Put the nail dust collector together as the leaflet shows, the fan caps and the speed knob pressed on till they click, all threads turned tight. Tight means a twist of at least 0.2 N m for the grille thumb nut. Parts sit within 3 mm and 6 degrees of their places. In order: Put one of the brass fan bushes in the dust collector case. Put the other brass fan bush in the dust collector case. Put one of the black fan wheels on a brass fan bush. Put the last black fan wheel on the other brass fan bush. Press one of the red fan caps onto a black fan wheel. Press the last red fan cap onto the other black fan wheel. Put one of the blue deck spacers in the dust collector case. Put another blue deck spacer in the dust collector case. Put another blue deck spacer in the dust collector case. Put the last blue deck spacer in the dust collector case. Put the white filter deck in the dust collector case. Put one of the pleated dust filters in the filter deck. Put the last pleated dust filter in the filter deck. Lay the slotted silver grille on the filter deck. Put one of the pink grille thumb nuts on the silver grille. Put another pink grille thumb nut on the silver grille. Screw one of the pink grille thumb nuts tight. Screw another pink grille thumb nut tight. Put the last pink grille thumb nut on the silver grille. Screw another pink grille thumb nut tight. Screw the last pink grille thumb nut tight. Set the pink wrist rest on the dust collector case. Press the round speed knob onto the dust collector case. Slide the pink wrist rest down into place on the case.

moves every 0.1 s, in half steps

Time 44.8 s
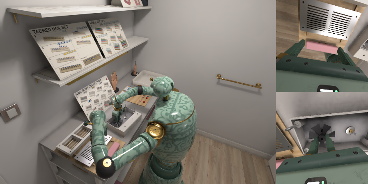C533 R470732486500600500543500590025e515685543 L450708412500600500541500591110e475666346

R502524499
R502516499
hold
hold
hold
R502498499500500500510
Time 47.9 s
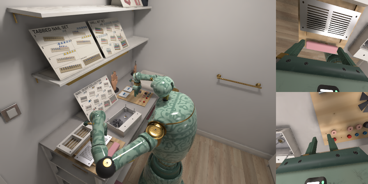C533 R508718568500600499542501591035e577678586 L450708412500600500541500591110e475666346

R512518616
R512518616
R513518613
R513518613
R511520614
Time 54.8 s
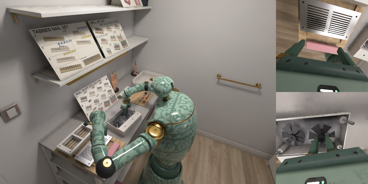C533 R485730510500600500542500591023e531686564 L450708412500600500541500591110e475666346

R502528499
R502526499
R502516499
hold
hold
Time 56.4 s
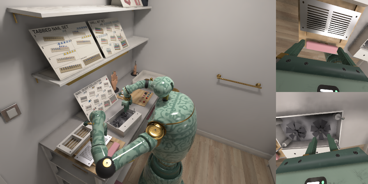C533 R488719510499600500542500591035e531679566 L450708412500600500541500591110e475666346

R567448527499500498494e544456540
R575482554e571486553
R574506576e592508558
R565514588e603514553
R558514591499502498500e607514546
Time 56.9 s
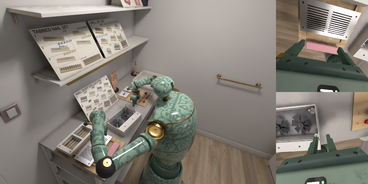C533 R506716527500600499542501591029e551675579 L450708413500600500541500591110e475666346

R555516594e609512536
R552516598e613510528
R550514598
R552516598502502499500
R551518596
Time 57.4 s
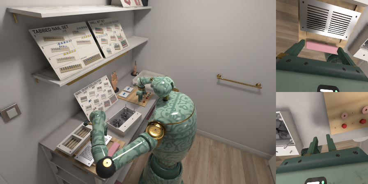C533 R520721553500600499543501590029e580677586 L450708413500600500541500591110e475666346

R549524595
R548530593
R541536581
R529542557
R517540532
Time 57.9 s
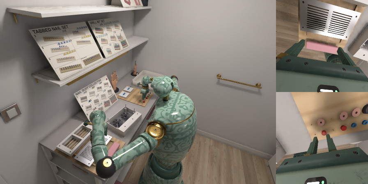C533 R529730573500600499543501590029e600674584 L450708413500600500541500591110e475666346

R507526512
R503512503
R500504500
hold
hold
hold
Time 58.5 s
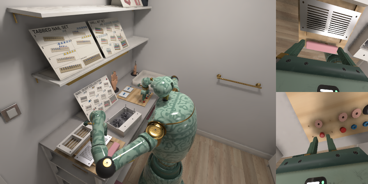C533 R530733574500600499543500590029e602675584 L450708413500600500541500591110e475666346

R504514499
R506528498
R506532498
R503526497
R501522497
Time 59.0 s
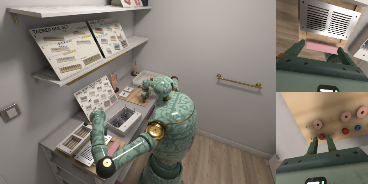C533 R531739573500600499543500590029e602676584 L450708413500600500541500591110e475666346

R502518499
R502512499
hold
hold
R500498500500500500471
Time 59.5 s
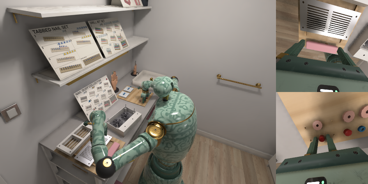C533 R531742573500600500543500590029e602676584 L450708412500600500541500591110e475666346

hold
hold
hold
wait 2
R500484500
R498468494
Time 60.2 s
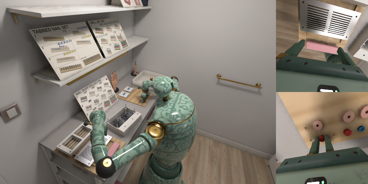C533 R531741573500600499543500590019e602676584 L450708413500600500541500591110e475666346

R483458473
R463456446
R449462426
R443472417
R440480414500500500500
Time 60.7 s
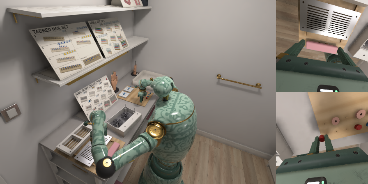C533 R521731559500600500543500590019e588680586 L450708412500600500541500591110e475666346

R438484411
R441486412
R438484411
R439484412
R439486412
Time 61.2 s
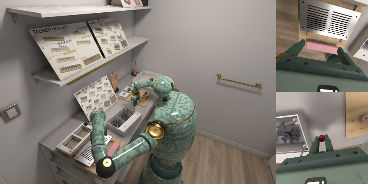C533 R504727535501600500543499590019e558682581 L450708413500600500541500591110e475666346

R441486412
R441484412
R441484412e409492444
R439484412e415494437
R439486412e418492430
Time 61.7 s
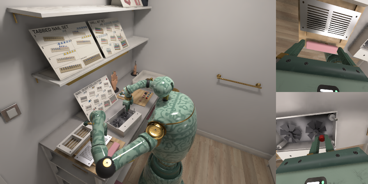C533 R488723512501600501543499590019e533679567 L450708412500600500541500591110e475666346

R439488412e425490427
R439492412e432494422
R440494414e440498421
R452504429
R464514448
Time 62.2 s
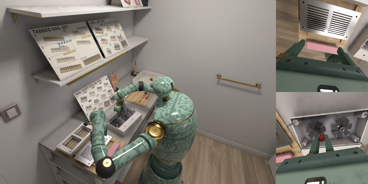C533 R473721490501600501543499590019e515677547 L450708412500600500541500591110e475666346

R481518473
R492514490
R500508500
hold
hold
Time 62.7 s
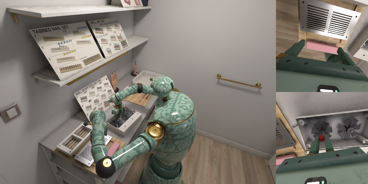C533 R470724486500600500543500590019e514679543 L450708412500600500541500591110e475666346

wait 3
R501500502
hold
hold
R500498500
hold
R500500500
R502510499
R502522499
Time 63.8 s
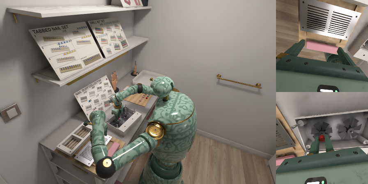C533 R470726486500600500543500590019e514680543 L450708412500600500541500591110e475666346

R502524499
R500522500
R500518500
R500516500
R502514499e503520497
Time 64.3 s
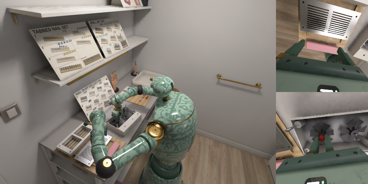C533 R470731486500600500543500590019e514684543 L450708412500600500541500591110e475666346

R502518499e505520496
R500516500
R500514500
hold
hold
R500504500
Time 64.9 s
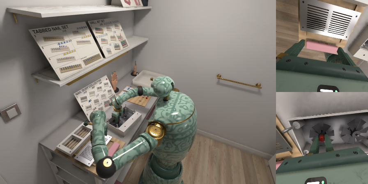C533 R470733486500600500543500590019e515686542 L451708412500600500541500591110e475666346

R500498500
R500496500
hold
hold
R502498499
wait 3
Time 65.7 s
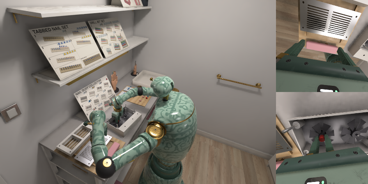C533 R470733486500600500543500590019e515686543 L450708412500600500541500591110e475666346

R502498499500500500510
hold
hold
R500500500
R500494500
R500478500
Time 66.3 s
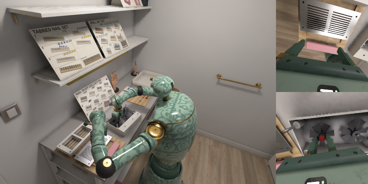C533 R470733486500600500543500590029e515686542 L450708412500600500541500591110e475666346

R505456507500498500500
R513432521
R527424541
R543438565e534458564
R554462580e552480576
